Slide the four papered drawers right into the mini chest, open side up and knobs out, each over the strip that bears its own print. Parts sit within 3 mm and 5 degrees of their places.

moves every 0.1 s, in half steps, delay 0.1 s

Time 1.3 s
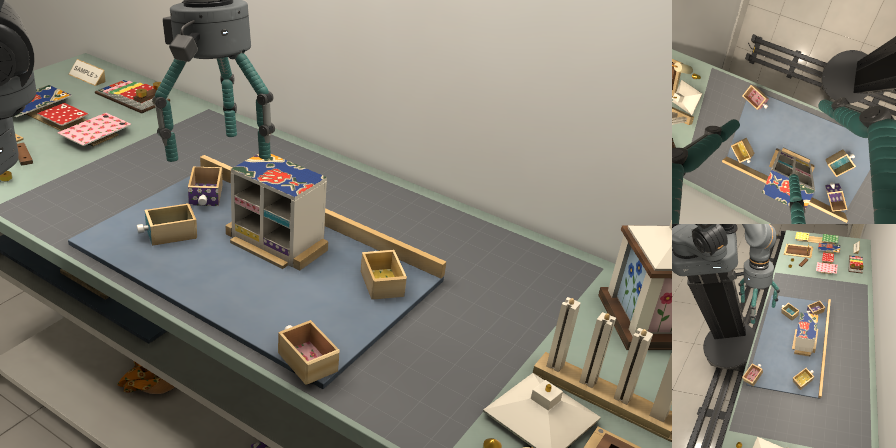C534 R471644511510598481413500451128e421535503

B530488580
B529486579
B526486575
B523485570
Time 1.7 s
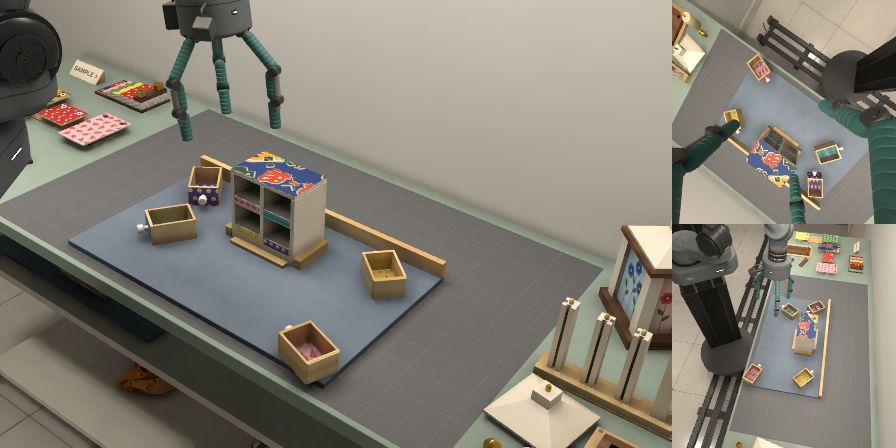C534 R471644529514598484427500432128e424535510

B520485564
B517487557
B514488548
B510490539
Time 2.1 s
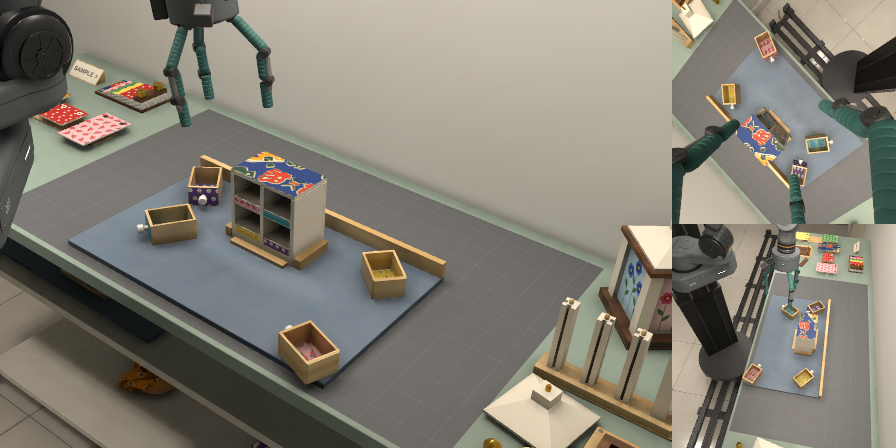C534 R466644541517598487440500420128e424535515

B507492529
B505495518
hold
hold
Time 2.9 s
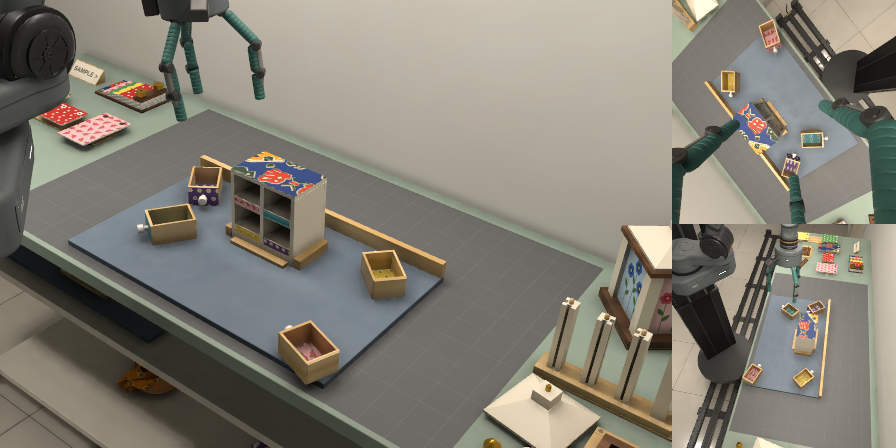C534 R463644546518598489447500415128e423535516

R498504506502504501460
R496512513502512501460
R490526531506526500460
R484542550511542499462
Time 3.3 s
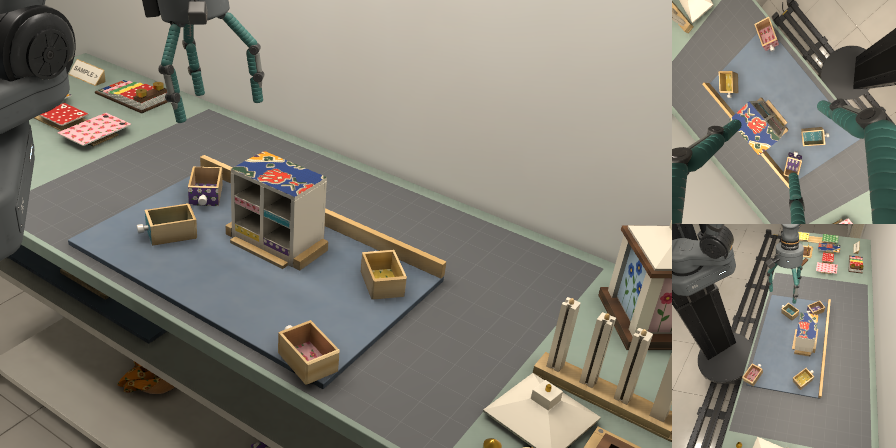C534 R463646548517598489441501419121e424535518

R479558567515556500500
R475570578516566503500
R474578582516572503500
R476580583516572503500
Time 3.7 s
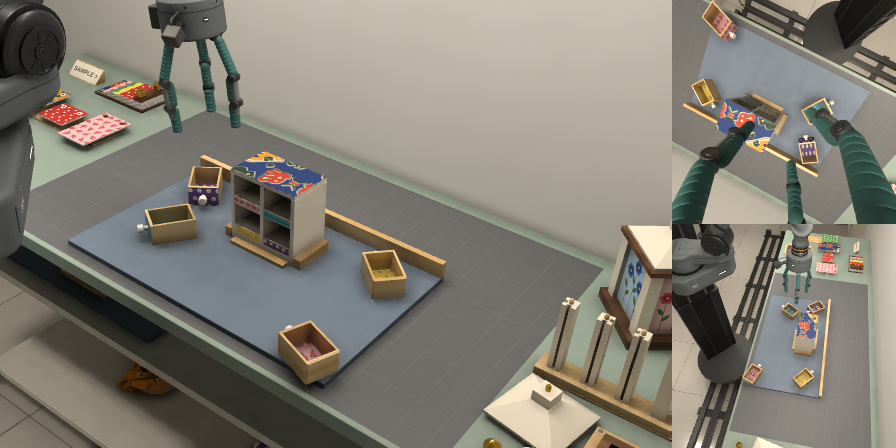C534 R458659562512599492413507452087e427542531

R475582578516574503500
R477586572515574505500
R479592567515574505500
R483592560513570506500
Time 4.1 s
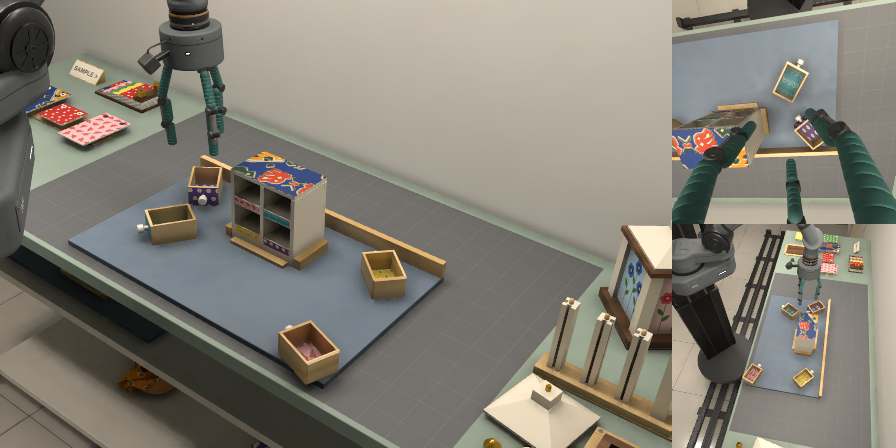C534 R453678578506600496400506506086e430555548

R487584546511562506500
R492570533509552505500
R495546517508534502500
R498524508506518502500
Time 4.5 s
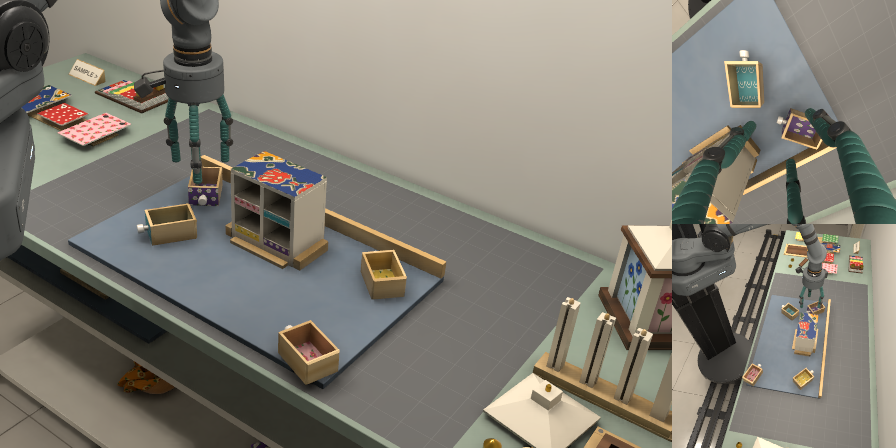C534 R450695587502600500412501547086e432570557

R499510502
hold
hold
hold
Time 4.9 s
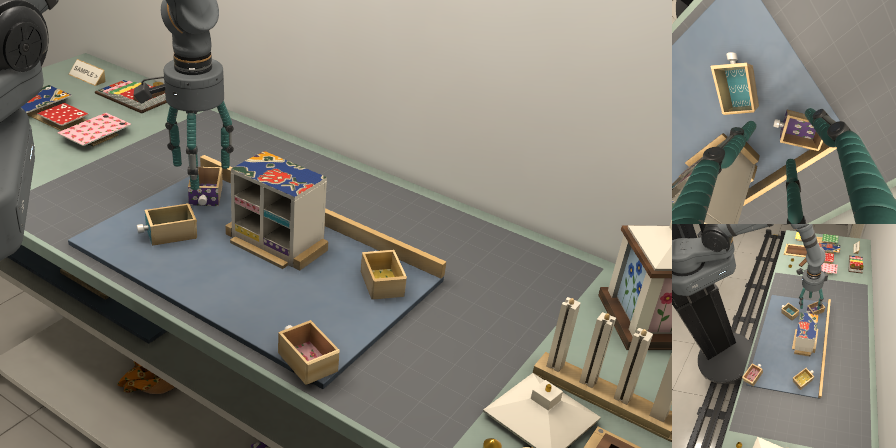C534 R450697588501600502414500551086e433573558

hold
R502502501
R503508499500498500500
R505522497501496503500
R506532495501494503500
R506538495
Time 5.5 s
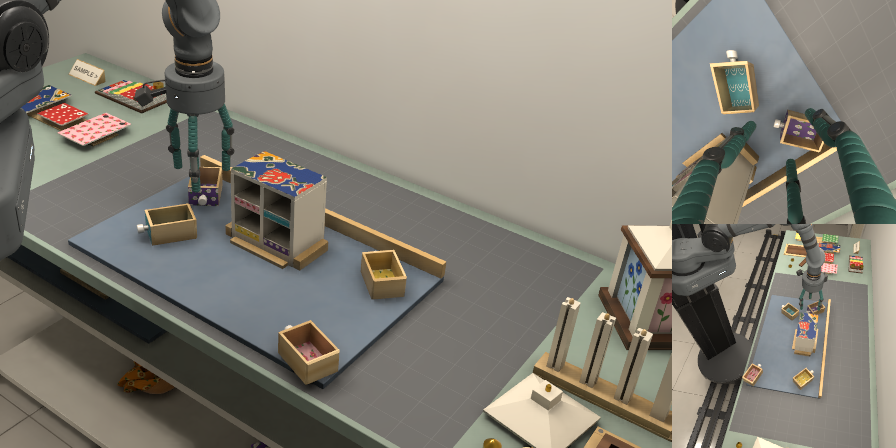C534 R451699587501600503413499550086e434574559

R503538497502496501500
R503536499502498501500
R502530501
R500520500
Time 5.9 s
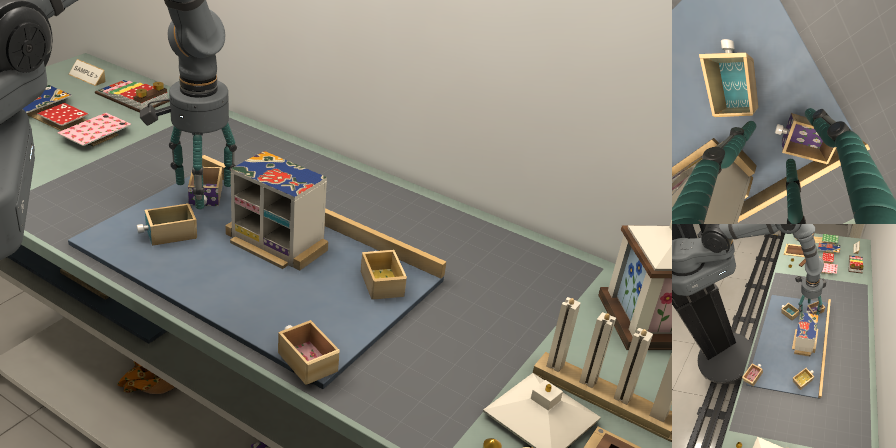C534 R452707587500600503412498547086e437581560

R499510502
hold
hold
R500500500
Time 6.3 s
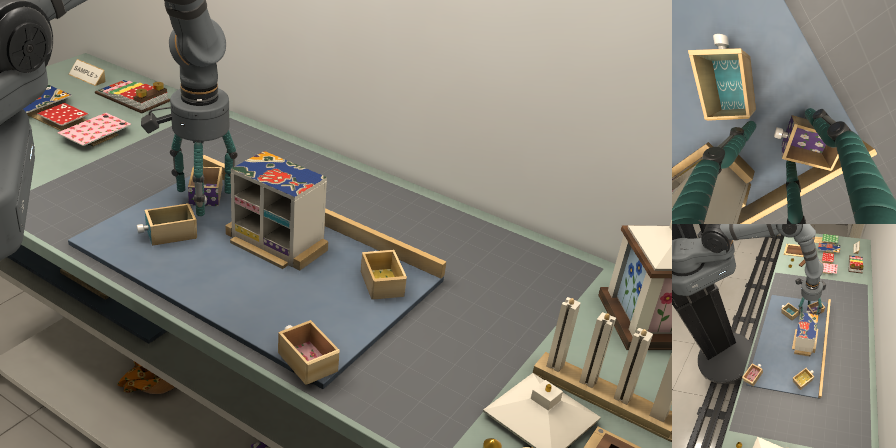C534 R452710587500600503412498548086e437583561

hold
R500500500500500500474
hold
hold
hold
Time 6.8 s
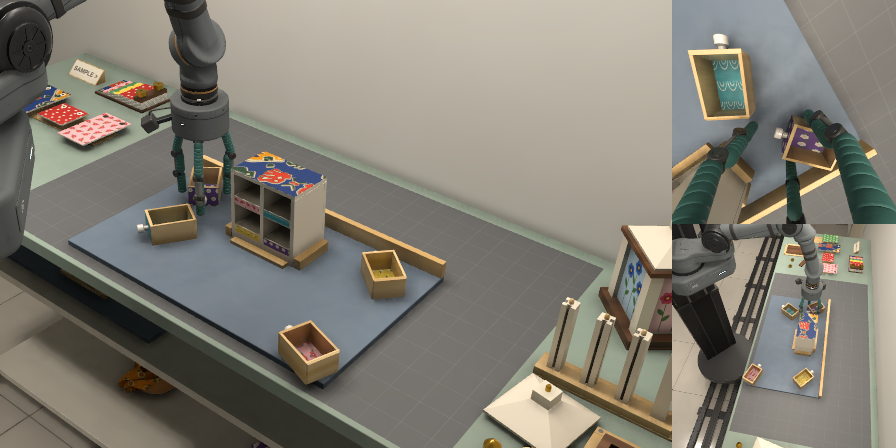C534 R452710587500600503412498547077e437583561

hold
hold
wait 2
R501500498500500500490
R499492497
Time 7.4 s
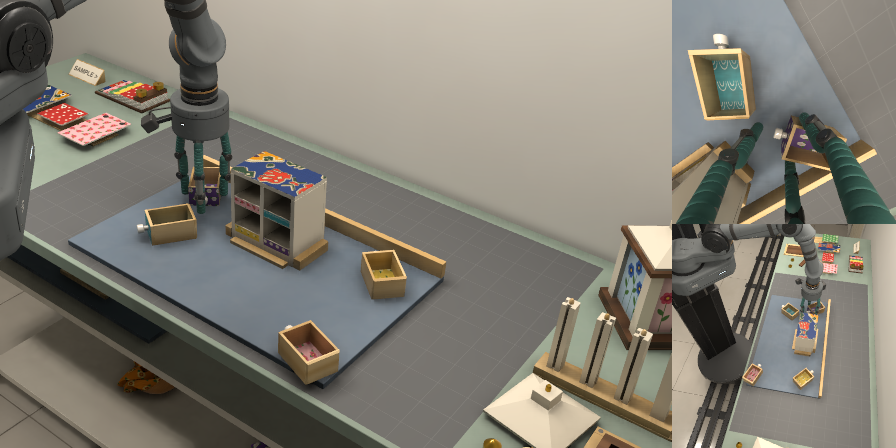C534 R452710587500600503412498548065e437583561

R496480492
R491456482
R487432469
R486412452
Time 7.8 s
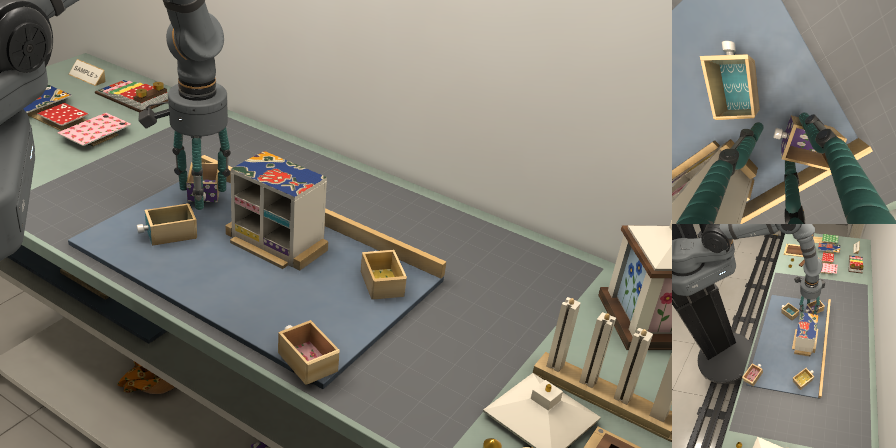C534 R451705585500600504412498547065e437578559

R488402439497502501500
R492404426497508501500
R495410415497514501500
R503424404497522501500e482426419
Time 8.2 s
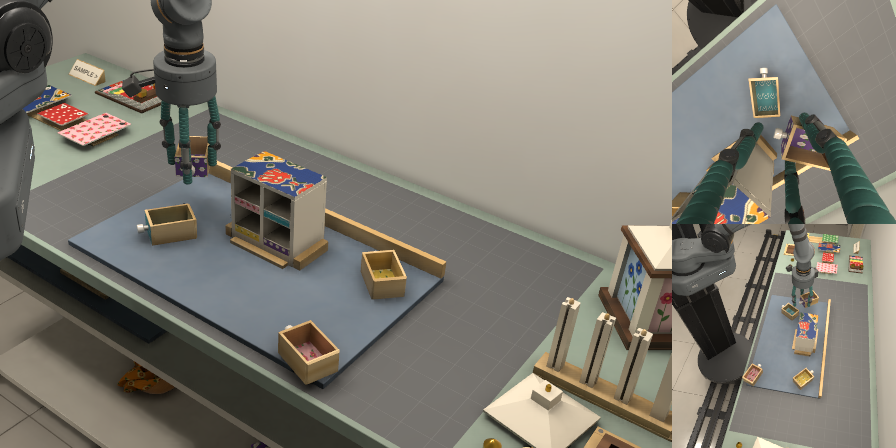C534 R448685573500600504413498549065e433558548

R510434396497526501500
R518452390497530501500
R527470387496532501500
R538494386496532501500
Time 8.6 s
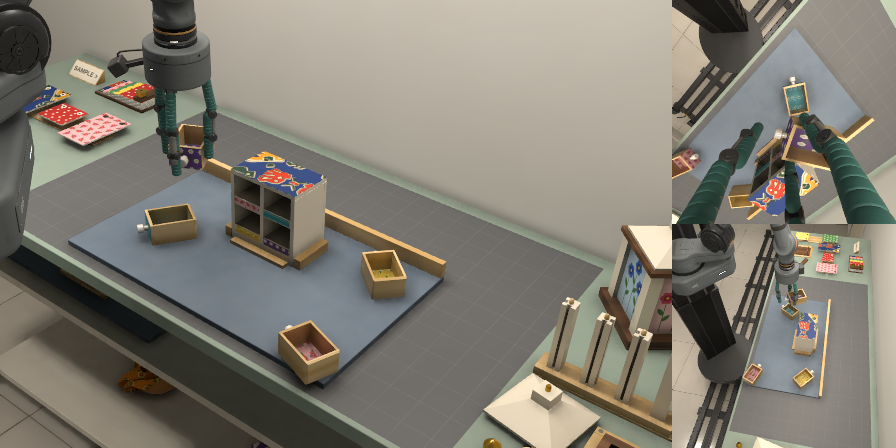C534 R450671552501600505423498564065e430544530

R544518392497530501500e538504451
R548544406497532501500e554530467
R551568424498532499500e569554475
R555590452499530497500e571576489
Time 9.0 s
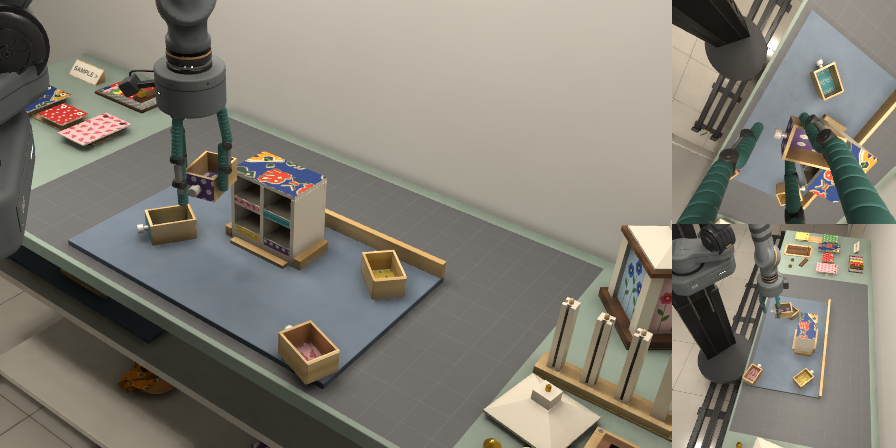C534 R458673530500600504440497580065e439544519

R555600478499528497500e565594501
R542596499499522497500
R534582513499514497500
R522554515
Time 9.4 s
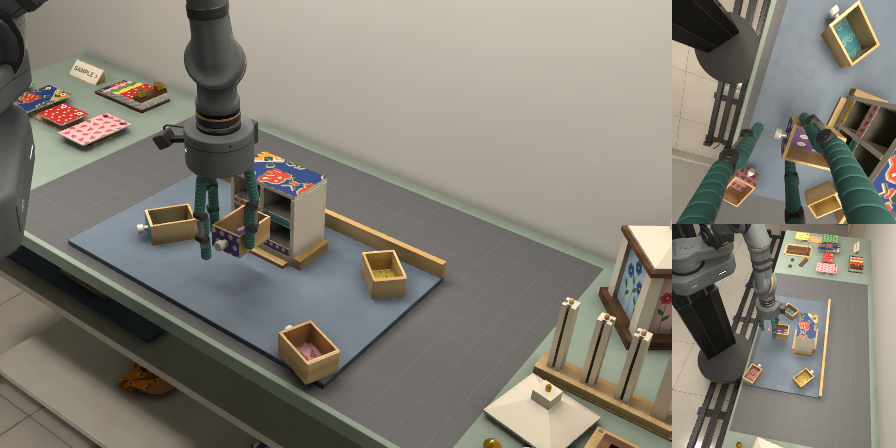C534 R469693524501600503457498590065e453562518

R513528511501502498500
R505510506
hold
hold
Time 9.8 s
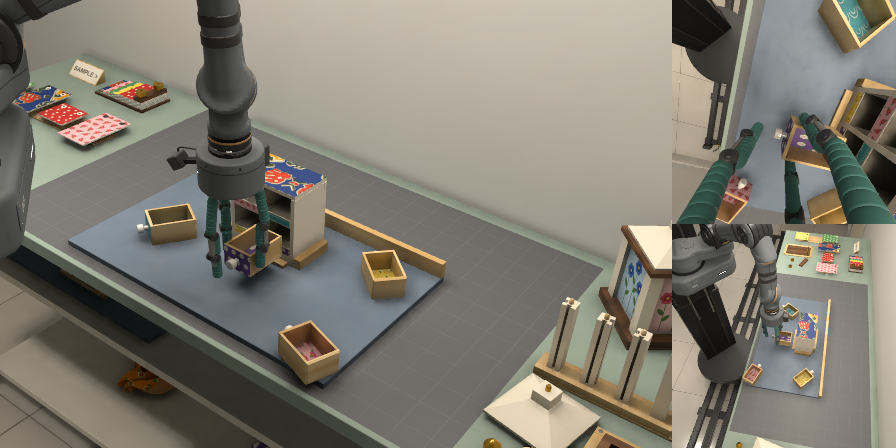C534 R472701526502600503460498592065e457569520

hold
hold
hold
R501500503
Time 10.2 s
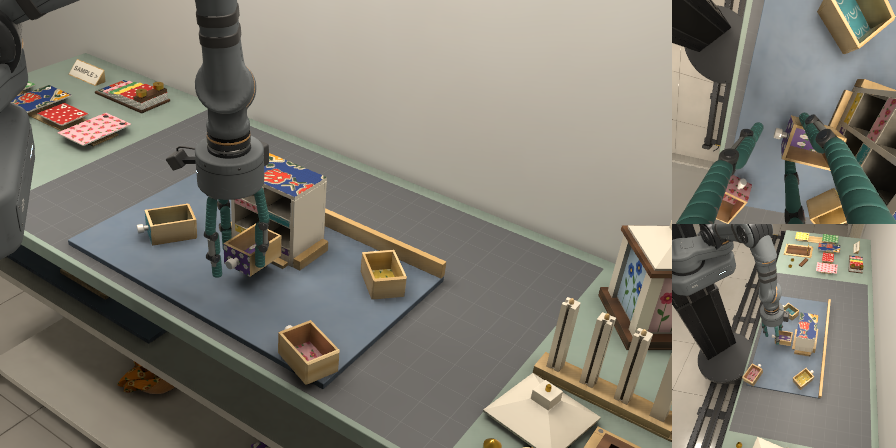C534 R472701526502600503460499592065e457569520

R505500506
R508500513
R511498518
R511498518501500503500
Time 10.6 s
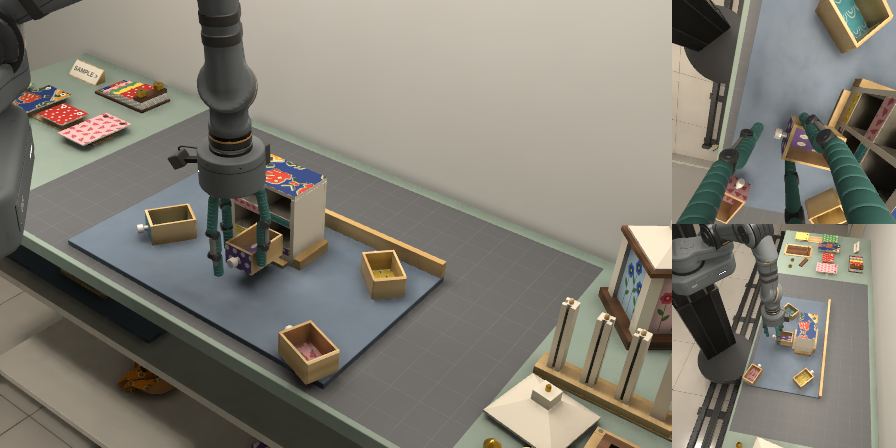C534 R473701527502600502460499592065e458569522

R511500518
R514500521
R516498522
R519498525
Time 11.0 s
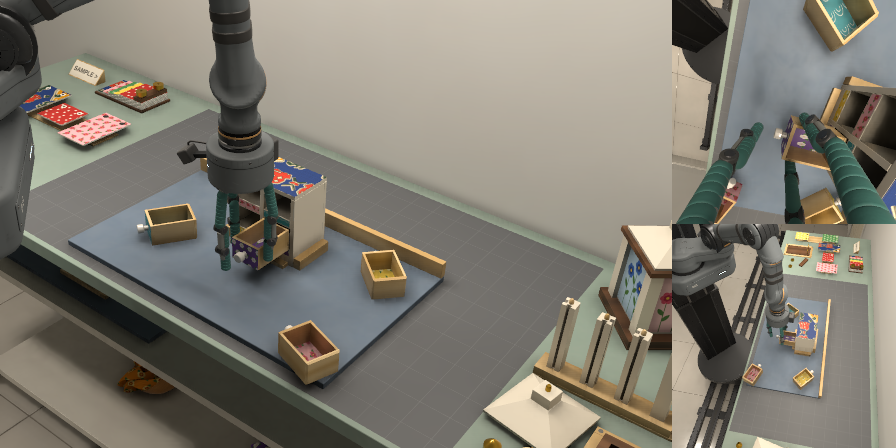C534 R475701531501600503460498592065e460570524

R522500530
R521500532
R520500529
R516500522
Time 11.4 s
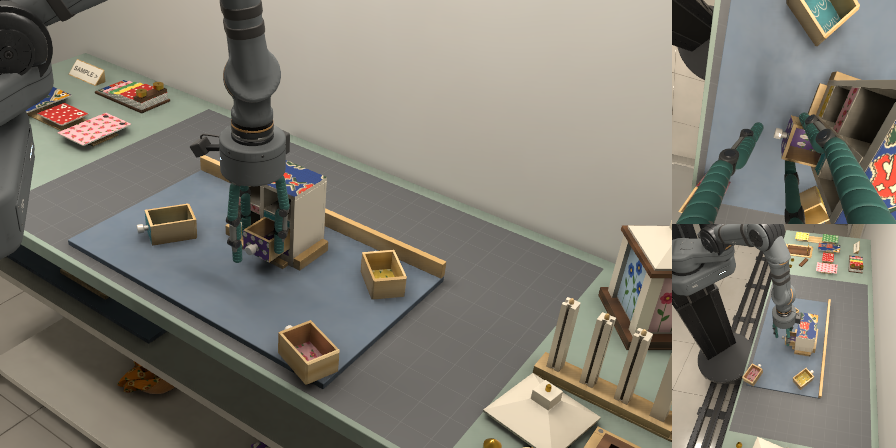C534 R479701537501600503460498592065e463570528

R510500514501500498511
hold
hold
hold
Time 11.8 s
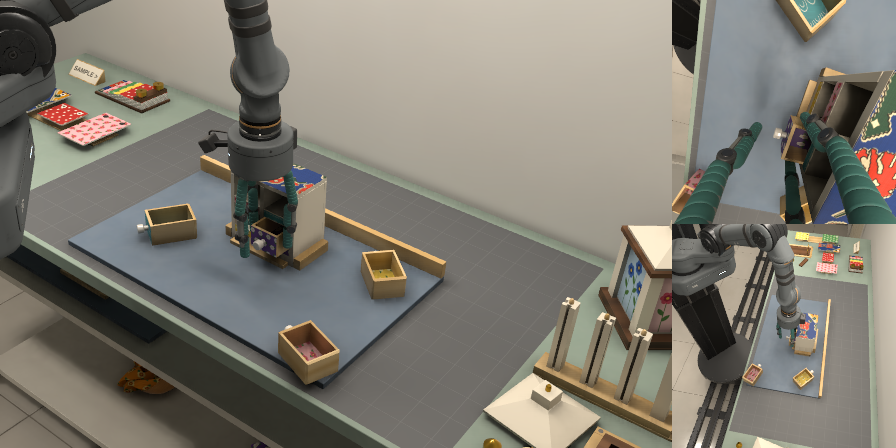C534 R482701540502600503460498592072e463571530

hold
R495498494
R490498484
R482498469
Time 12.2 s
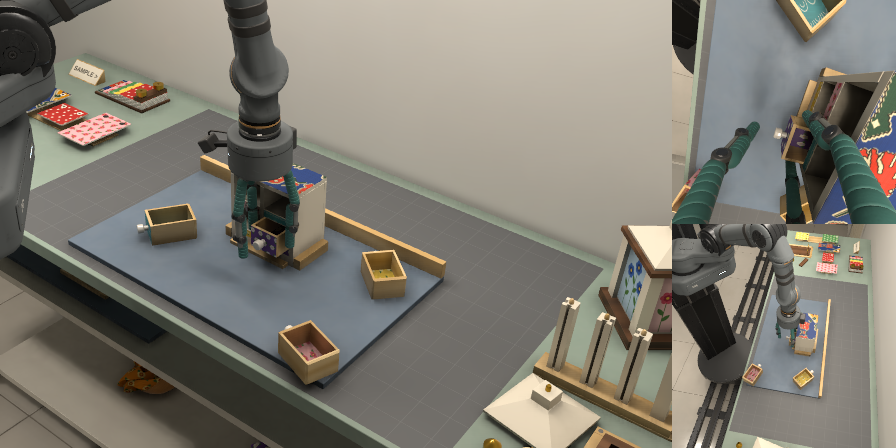C534 R481701540502600503460498592076e463571529

R478498457
R487500448
R500504446
R514506454
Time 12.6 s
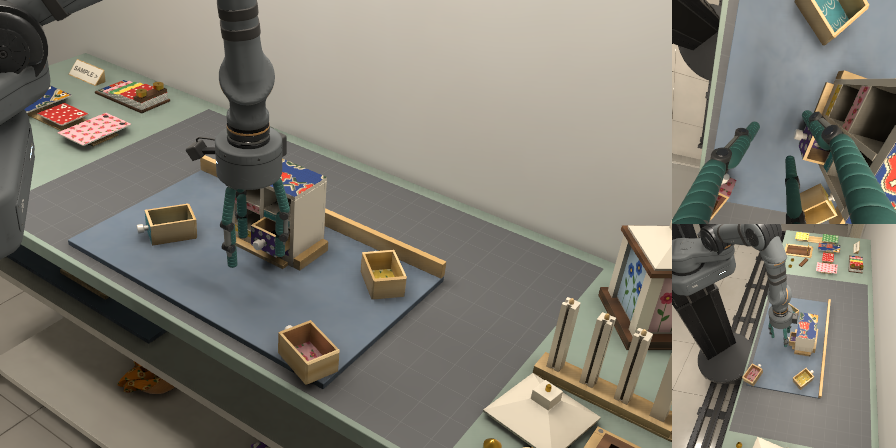C534 R478701531502600503460498592076e462569524

R523506467
R526504489
R524502510
R521502521
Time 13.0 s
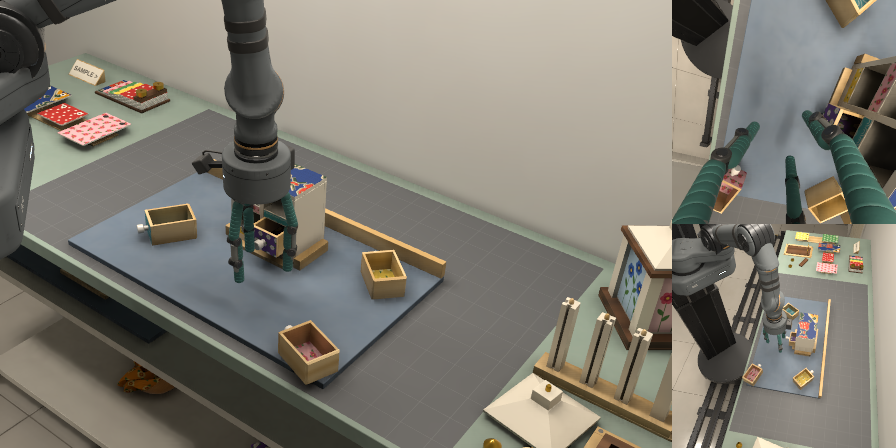C534 R482702525502600503460498592076e465570518

R521500527
R519500527
R514500521
R508500513
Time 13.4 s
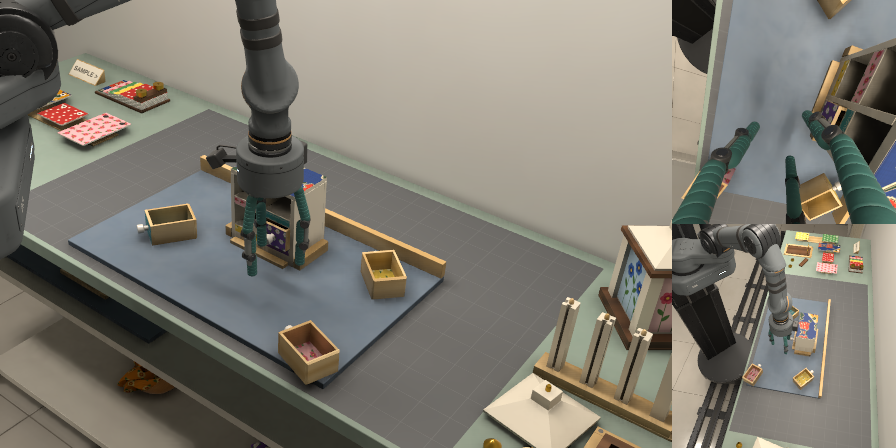C534 R487702530501600503460498592076e468571522

R506500508
hold
hold
hold
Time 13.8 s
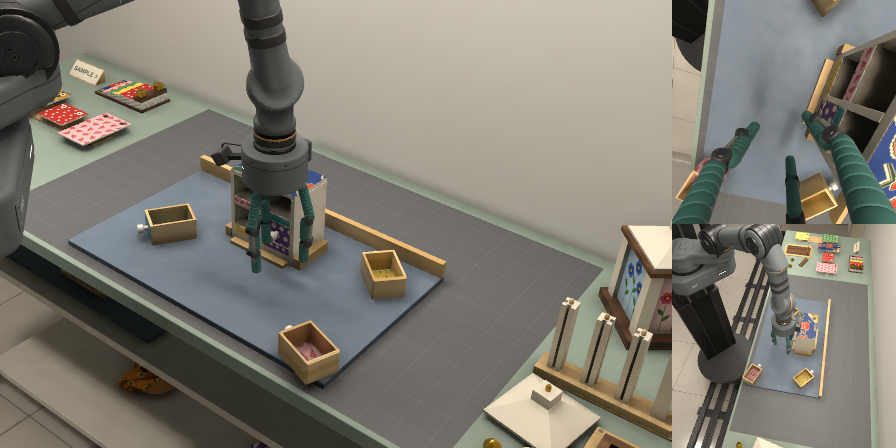C534 R488702531501600503460498592076e468572523

R498498493500502500500
R495496484500506500500
R491488468502520501500
R495480456501536503500
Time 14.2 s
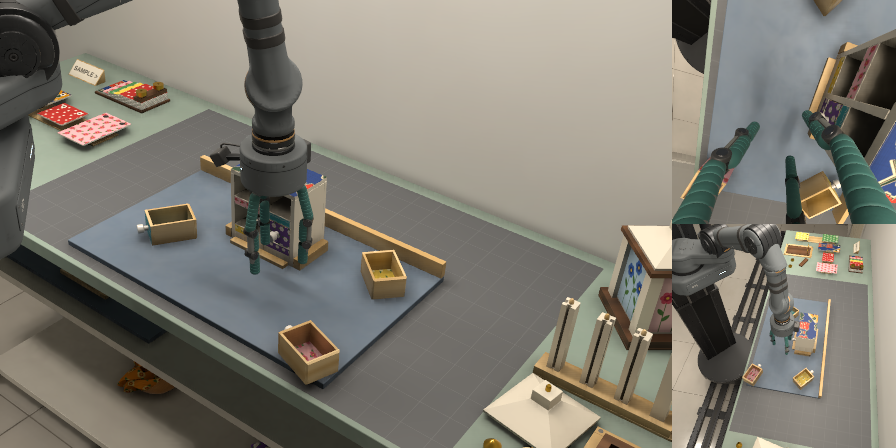C534 R487701529502600503463498593076e468571522

R512470456499556502500
R532466466499572502500
R552468487499582504500
R568470505499586504500
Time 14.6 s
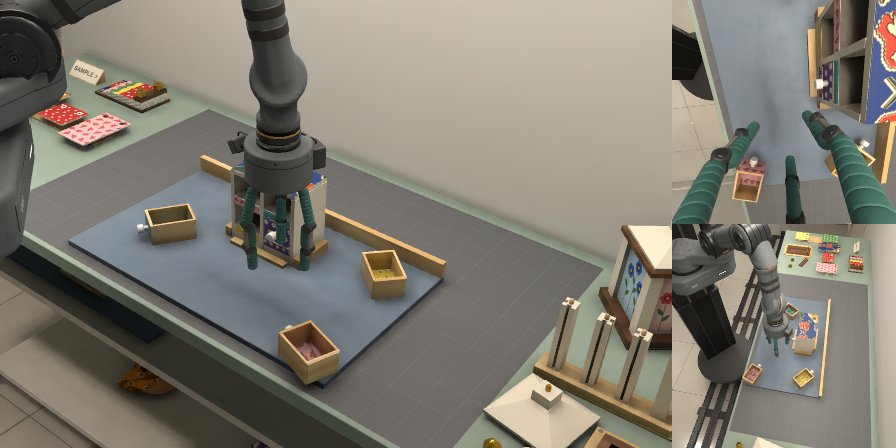C534 R491695521502600503507497600076e469566515

R574476517499588502500
R574482525499588502500
R574488532499588502500
R575494536500588500500
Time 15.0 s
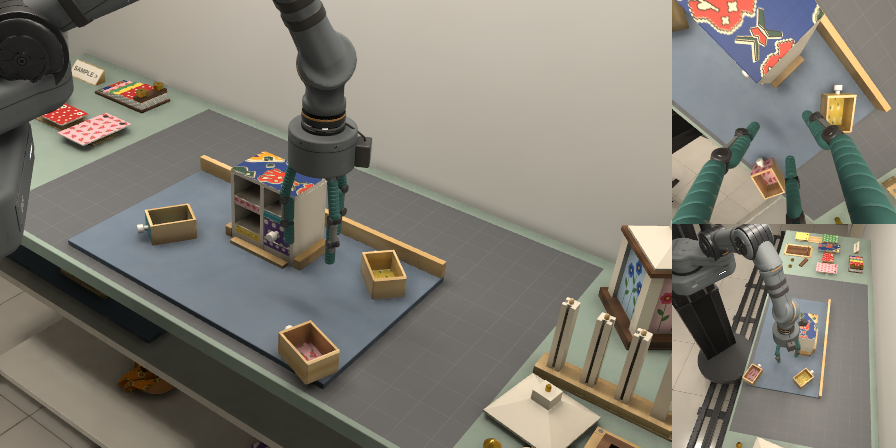C534 R507690525500600501566499575076e472567514

R573502540500588500500
R570508543500588500500
R565518546499586497500
R561524546499584497500
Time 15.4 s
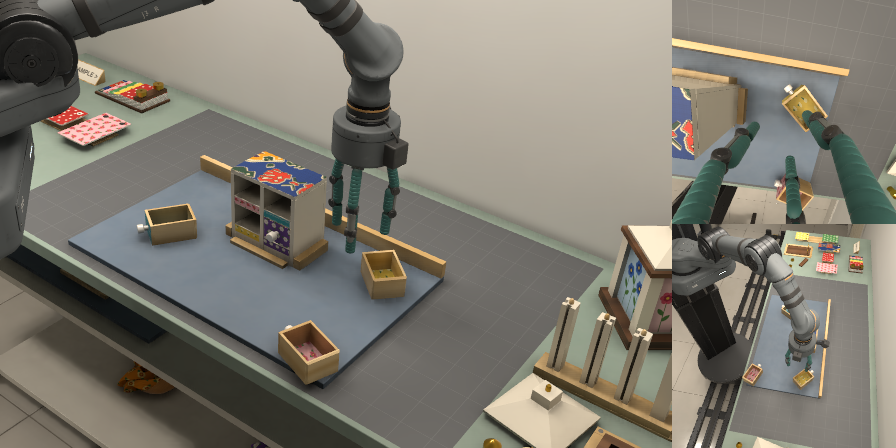C534 R522691533499600499598501519076e478578518

R549528543501576498500
R539528535501562498500
R524520524501542496500
R514512515501522496500
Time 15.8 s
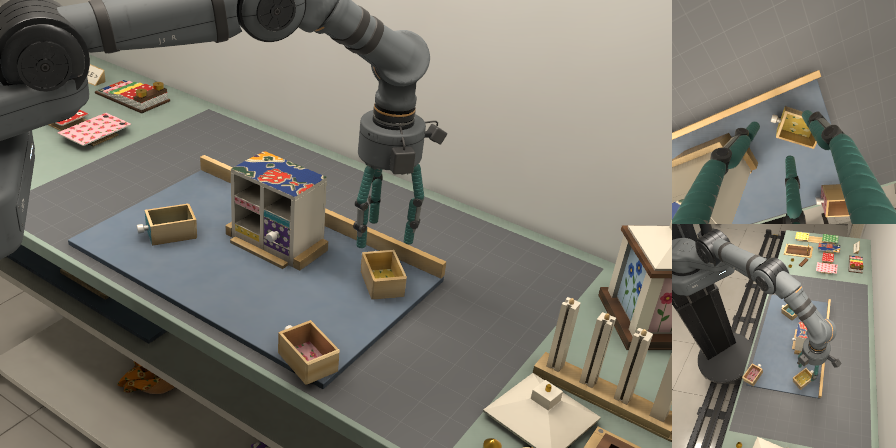C534 R531696541499600498595500468076e483594521

R506504506501508498500
hold
hold
hold
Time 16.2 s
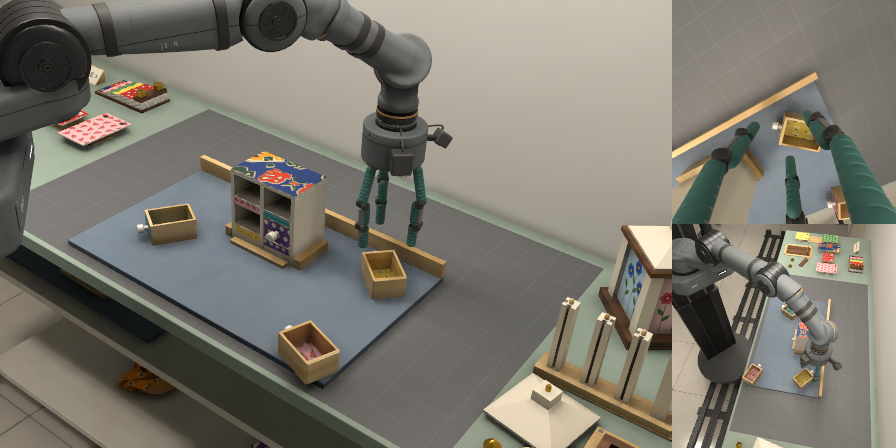C534 R533697542500600498592499462076e484598522

hold
R497504501
R497508501500496500500
R494520500498492499500
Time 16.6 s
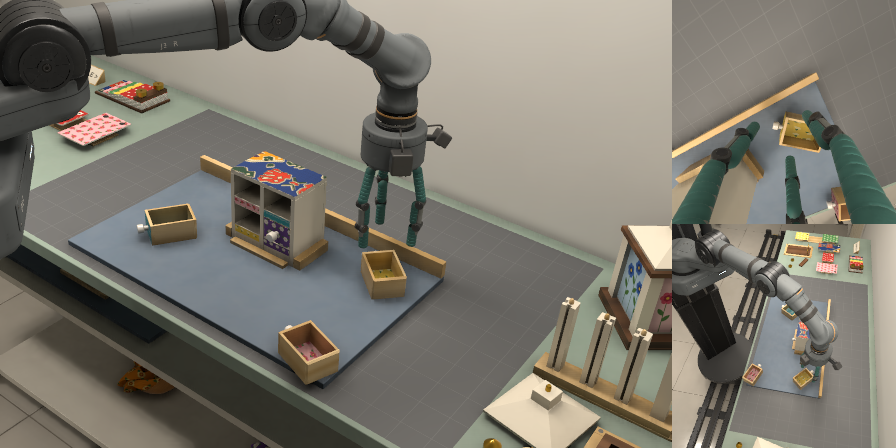C534 R532698542500600498593499462076e484598522

R492530500497490497500
R491536501499492497500
R496536501498494499500
R500534500500496500500
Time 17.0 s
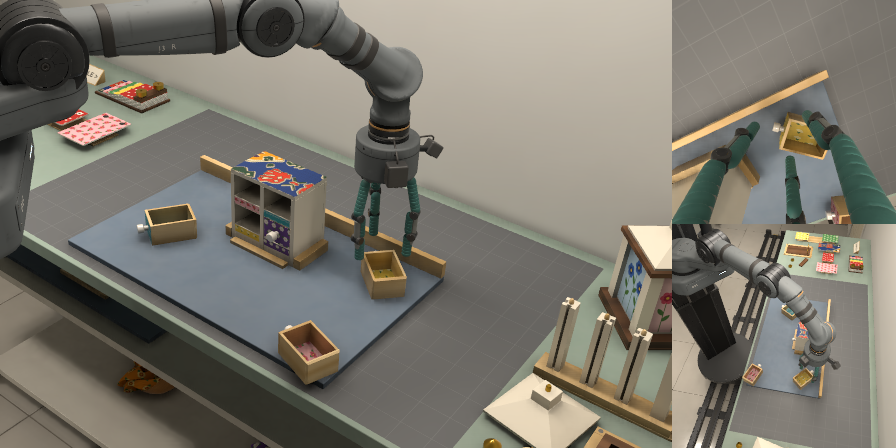C534 R531704542501600497595498468076e483600523

R501530498
R501520498
R499510502
hold
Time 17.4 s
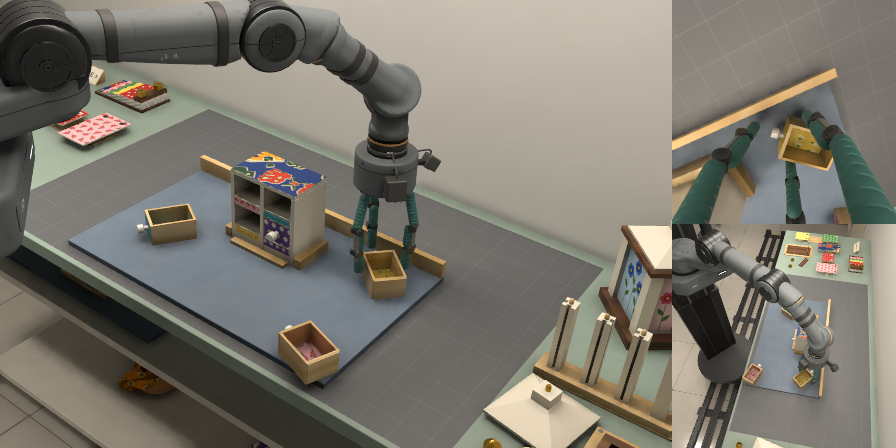C534 R531710542501600497595498469076e483606523

hold
hold
R500500500500500500484
hold
hold
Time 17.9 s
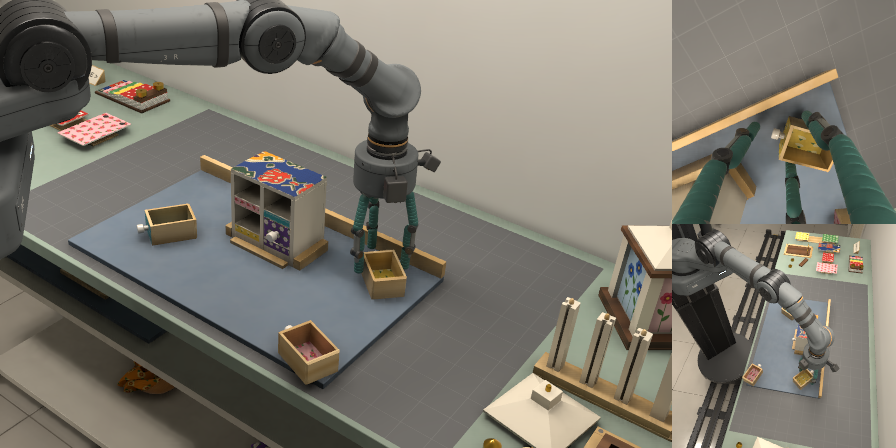C534 R531710542501600497595498469072e483606523

hold
hold
hold
R497500497
R492496491500498500490
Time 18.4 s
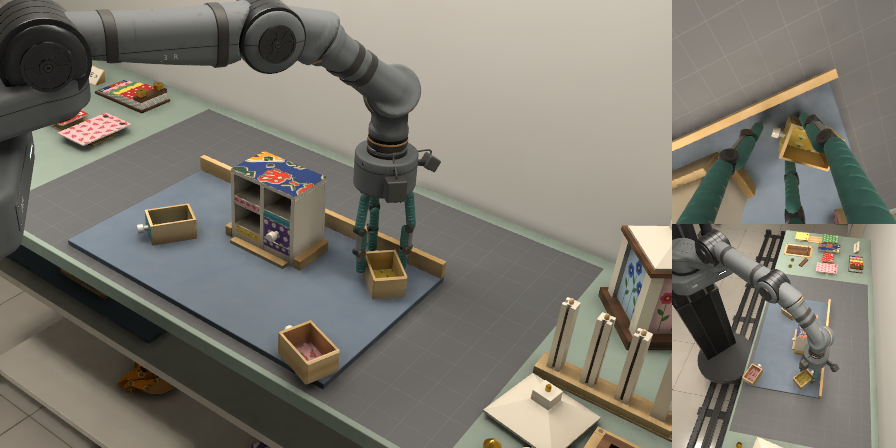C534 R531710542501600497595498469066e483606523

R480488477500490500500
R465476459500476500500
R442466446500458500500
R421458437497440501500
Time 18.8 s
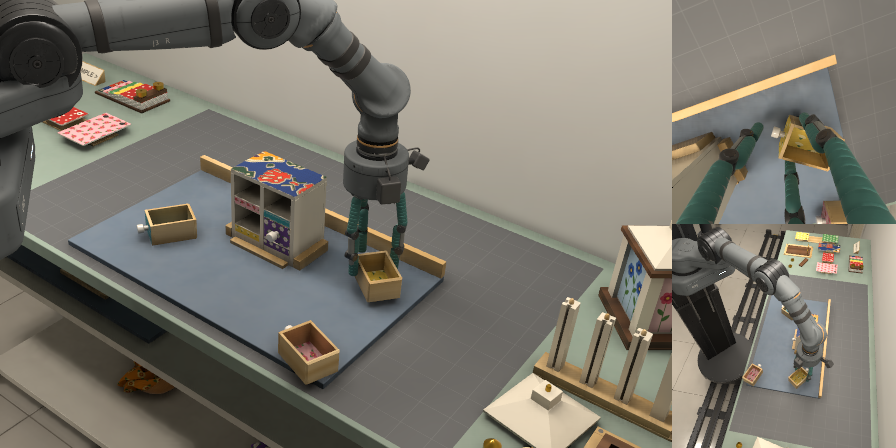C534 R525707536502600498598497482065e481597522

R407456435497426503500
R398458443496418505500
R395460454498416506500
R389462465499414504500
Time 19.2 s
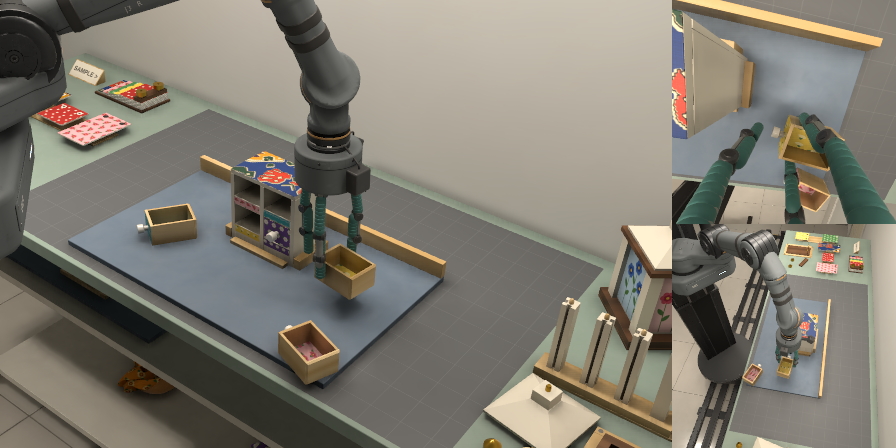C534 R505697524503600499593498536065e473576517

R384464476499414504500e446438491
R382470488497414503500e442450503
R381478504497412503500e447456515
R384490522499414504500e449470528
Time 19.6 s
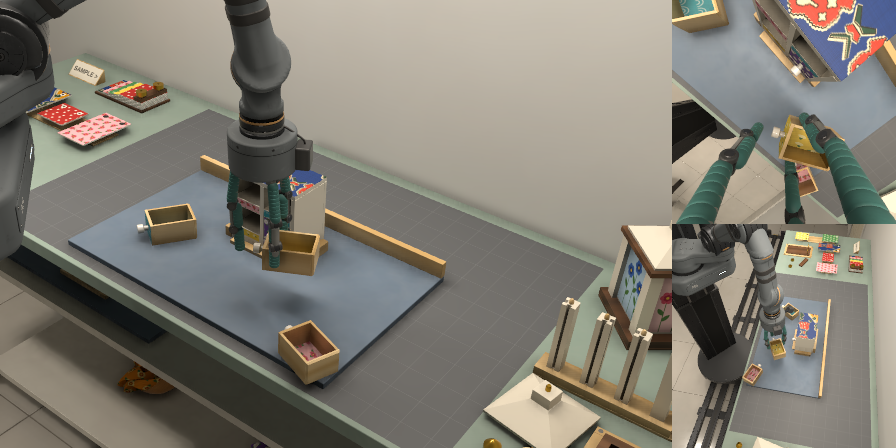C534 R481690520503600500554498584065e461561515

R399508540499414504500
R419526556499416502500
R446542565499420502500
R478548562502432501500
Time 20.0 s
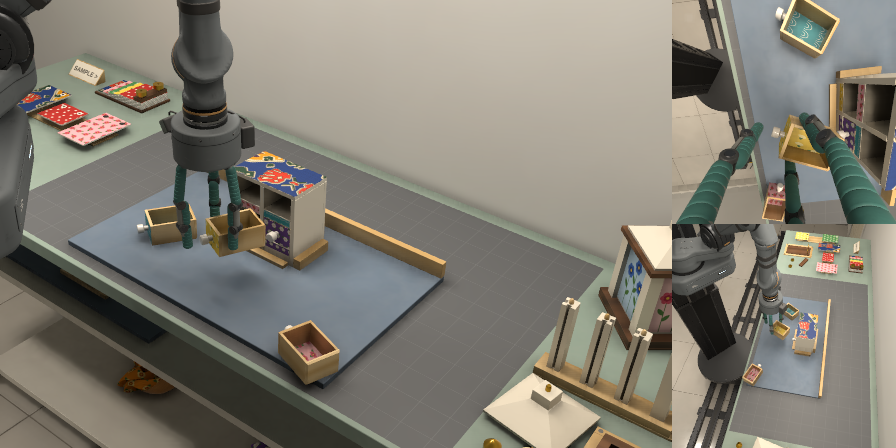C534 R461693530501600501493499600065e452559524

R499542550504450501500e458552520
R506528529504470501500
R497514516504482501500
hold
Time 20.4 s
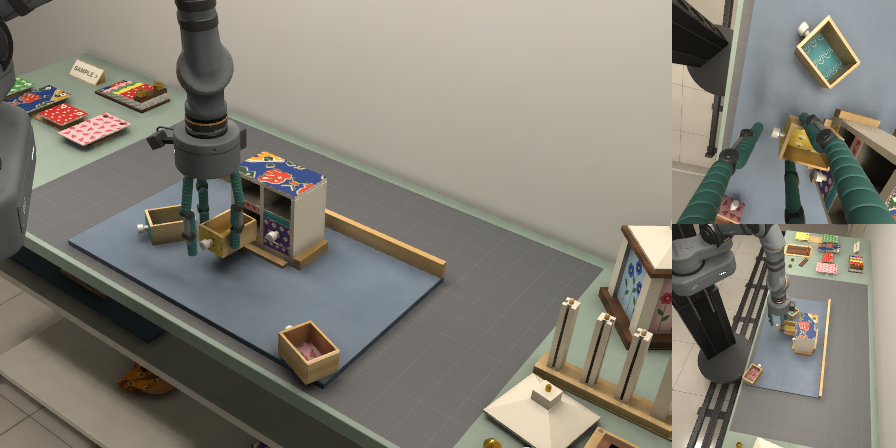C534 R461701539500600502461498592065e447569531

R504502501
R504500501500500500500
hold
hold
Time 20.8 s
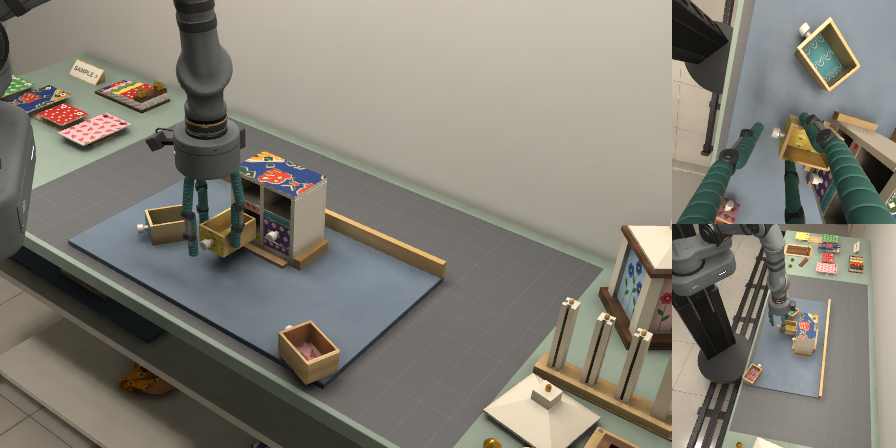C534 R461701539500600502460498592065e447569531

hold
hold
R502500501
R503500503500498500500
